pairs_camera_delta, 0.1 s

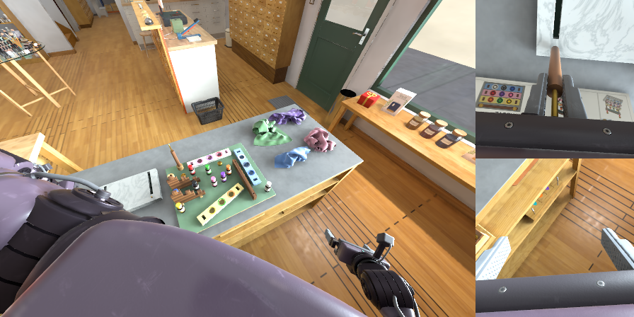R 369 280 539, 26 0 96, 91 32 -25, 110. L -636 178 628, 0 61 79, 91 -34 26, 16. Base. Camera 790, 0 -61 -79

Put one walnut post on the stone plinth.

R: position x=+0 y=+0 z=+0 | L: position x=+0 y=+3 z=+4 grip=-16 | base forward=+0 left=+0 turn_left=+0.0
